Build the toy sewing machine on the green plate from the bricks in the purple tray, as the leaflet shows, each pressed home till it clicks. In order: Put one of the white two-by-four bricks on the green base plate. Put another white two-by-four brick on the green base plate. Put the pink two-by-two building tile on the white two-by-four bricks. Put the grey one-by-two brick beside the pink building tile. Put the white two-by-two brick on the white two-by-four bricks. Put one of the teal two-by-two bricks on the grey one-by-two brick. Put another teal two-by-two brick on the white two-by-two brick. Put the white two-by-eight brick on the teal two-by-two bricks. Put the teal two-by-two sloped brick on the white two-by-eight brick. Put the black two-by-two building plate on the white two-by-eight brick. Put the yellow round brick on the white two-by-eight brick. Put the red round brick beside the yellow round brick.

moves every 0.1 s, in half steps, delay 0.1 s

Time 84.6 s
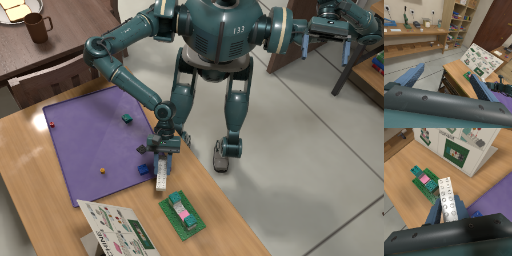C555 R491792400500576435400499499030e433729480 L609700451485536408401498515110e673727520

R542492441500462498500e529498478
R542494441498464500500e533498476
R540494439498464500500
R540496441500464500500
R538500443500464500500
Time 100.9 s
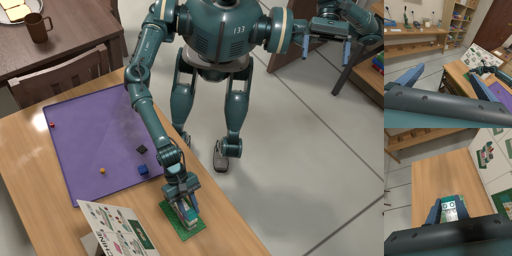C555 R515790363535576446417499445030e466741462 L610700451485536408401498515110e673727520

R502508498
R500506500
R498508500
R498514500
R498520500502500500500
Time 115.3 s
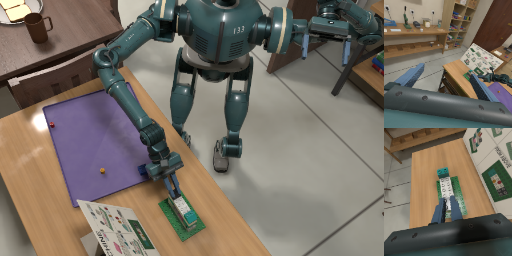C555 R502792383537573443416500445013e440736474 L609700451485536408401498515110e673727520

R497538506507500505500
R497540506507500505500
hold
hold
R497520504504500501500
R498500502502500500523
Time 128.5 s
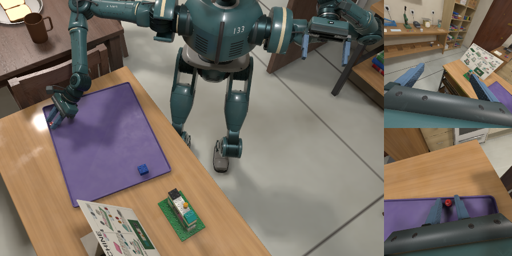C555 R379812461442570458442501581026e406741552 L609700451485536408401498515110e673727520

hold
hold
hold
hold
R504478497500496500500
R516458488500492500500
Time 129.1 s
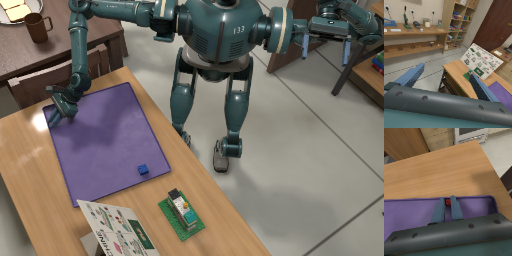C555 R379811461442570458441500581014e406741552 L609700451485536408401498515110e673727520

R542458469500480500500
R567466448500468502500
R581474438500464500500
R585478437500462500500
R585478435500462500500
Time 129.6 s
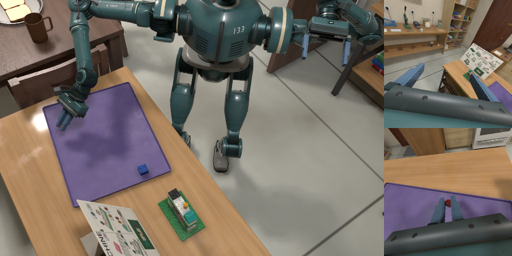C555 R395801449454569445423500564014e406741551 L609700451485536408401498515110e673727520

R585480435500462500500
R585482437500462500500
R587482437500462500500
R589482437500462498500
R587484439500462498500e502486442 Le500500502
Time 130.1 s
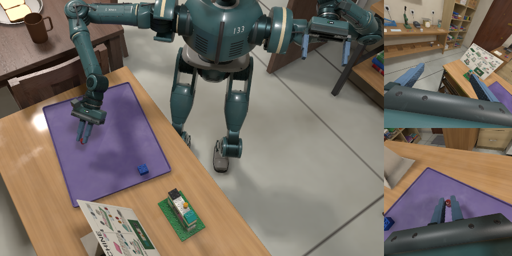C555 R419796432476570432406500533014e405739538 L609700451485536408401498515110e673727520

R587484439498462500500
R587482439498462500500
R587484439500462500500
R589484439500462500500
R589486441500462500500e521478430
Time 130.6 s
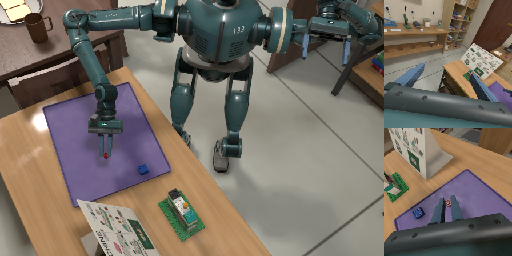C555 R443792415502570428400500497014e407736521 L609700451485536408401498515110e673727520

R588486443500462500500
R588484443500462500500
R588486443500462498500
R588488443500462498500
R586488443498462500500
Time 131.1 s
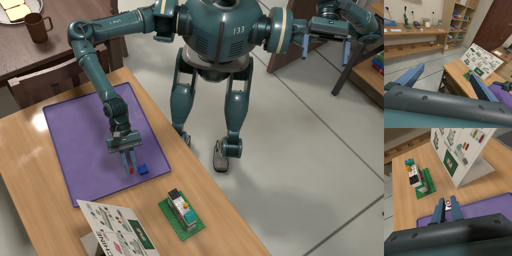C555 R467788399528570434408501462014e415731501 L609700451486536408401498515110e673727520

R586490445498462500500
R586490445500462500500
R586492445500462500500
R586492445498462500500
R584496447498464500500
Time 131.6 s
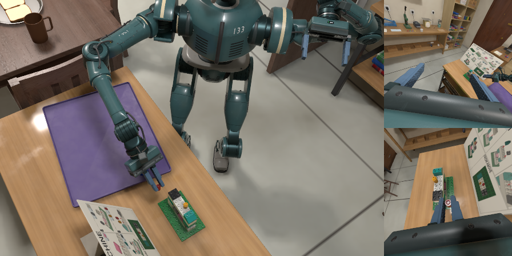C555 R491785383550570449427501431014e430736481 L609700451486536408401498515110e673727520

R577502452498468500500
R553514469498476500500
R526524483500488500500
R507518493500496500500
hold
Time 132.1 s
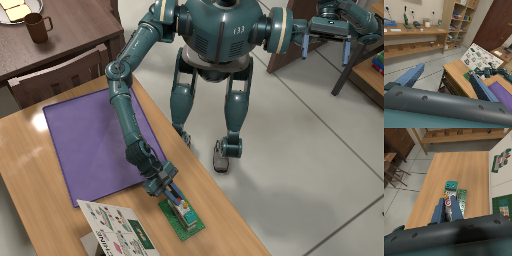C555 R506788374560570461444502417014e451744468 L609700451486536408401498515110e673727520

R498500500
hold
hold
R500504498500500502500
R501508496
R500510498500500502500
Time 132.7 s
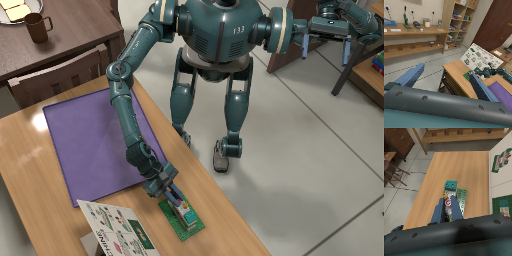C555 R506789374560570461444500417014e452745467 L609700451485536408401498515110e673727520

R500508500
R500508500
R500508500
R500508500
R500512500
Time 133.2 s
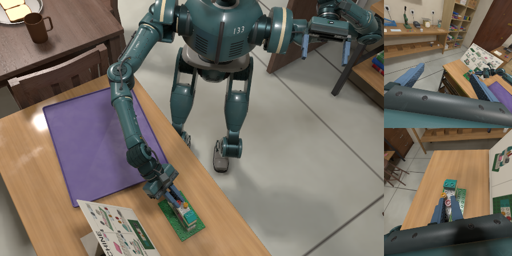C555 R506791374559570460444500417014e452745467 L609700451485536408401498515110e673727520

R500518500502500502500
R500522500
hold
hold
R500512500
R500502500502500502500
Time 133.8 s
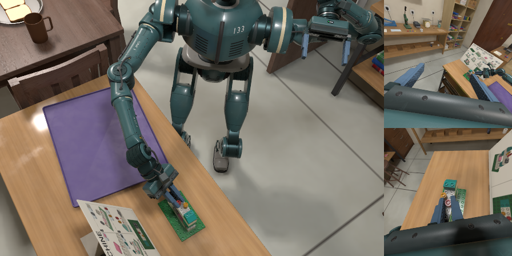C555 R506791374560569460444500417014e452746467 L609700452485536408401498515110e673727520

R500498500
R500494500
R500492500
R502496500
R502502500
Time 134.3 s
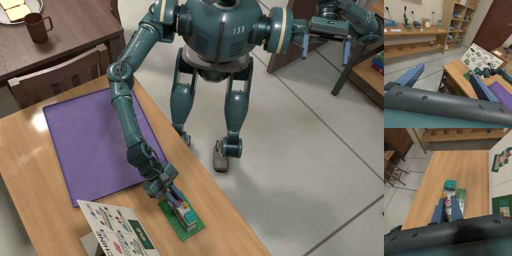C555 R506790374559570460444500417014e452745467 L609700451485536408401498515110e673727520

R500504500
R500506500
R500508500
R500510500
R500512500
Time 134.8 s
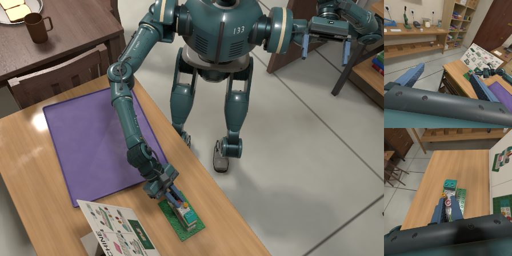C555 R506791374559570460444500417014e452745467 L609700451485536408401498515110e673727520

R500514500502500502500
R500514500
R500514500
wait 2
R500508500
R500502500500500500513
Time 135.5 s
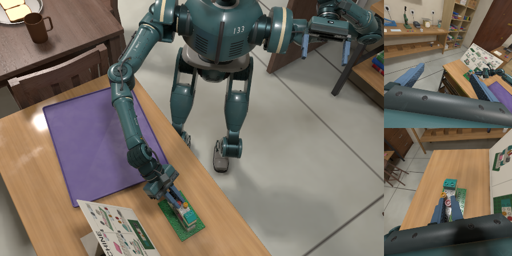C555 R506792374559570460444500417014e453746467 L609700451485536408401498515110e673727520

hold
R500498500
hold
R500494500
R500480500
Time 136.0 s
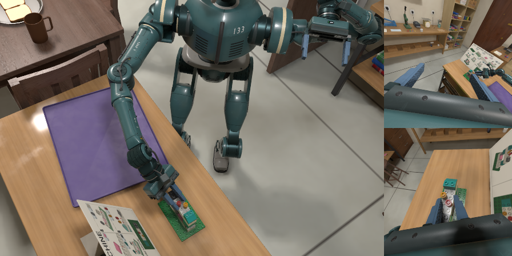C555 R506792374559570460444500417027e452746467 L609700451485536408401498515110e673727520

R498460502
R493436505
R485422510500498500540e479454507
R471420520500498500540e465454518
R456428530500500500540e450460530
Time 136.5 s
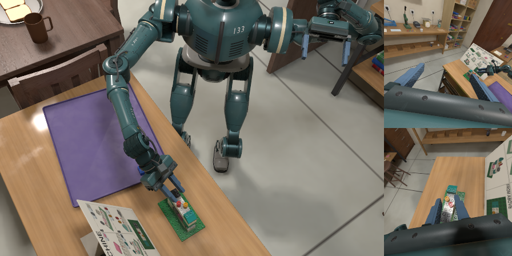C555 R504777375559570460445500417034e449739468 L609700451485536408401498515110e673727520

R447440537
R445448535
R456462528
R471478522
R484490512
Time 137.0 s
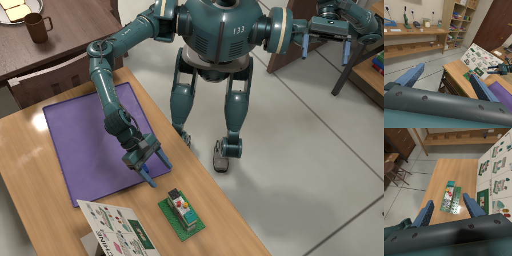C555 R490763384559570460444500417070e436731477 L609700451485536408401498515110e673727520

hold
hold
hold
hold
hold
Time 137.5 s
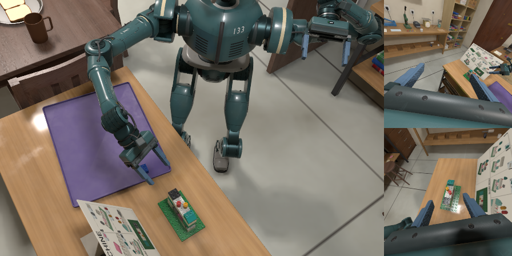C555 R489762385559570460444500417070e434730478 L609700451485536408401498515110e673727520

hold
hold
hold
hold
hold
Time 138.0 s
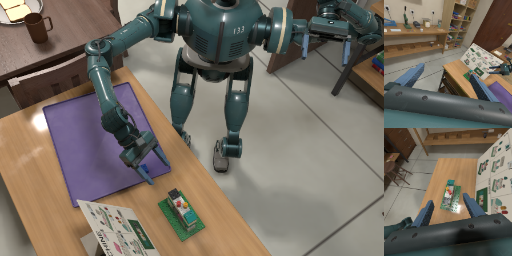C555 R489762385559570460444500417070e435730478 L609700451485536408401498515110e673727520

done
